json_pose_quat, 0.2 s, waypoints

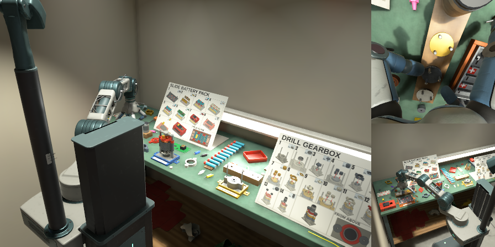R 418 -594 30, 0 0 -100, 51 86 0, 46, tips 0 -32 128, 124 0 138, 0 32 127, -124 0 138. Base. Camera -833 505 791, 56 -72 -41, -79 -61 1
{"arm": {"position": [0.418, -0.594, 0.030], "rotation": [0.001, 0.264, 0.964, 0.001], "gripper": 0.046, "thumb": [0.000, -0.032, 0.128], "index": [0.124, 0.000, 0.138], "middle": [0.000, 0.032, 0.127], "ring": [-0.124, 0.000, 0.138]}, "base": [0.000, 0.000, 0.000]}

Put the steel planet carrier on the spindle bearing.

{"arm": {"position": [0.417, -0.595, 0.019], "rotation": [0.002, 0.265, 0.964, 0.000], "index": [0.125, 0.000, 0.137], "middle": [0.000, 0.033, 0.127]}}
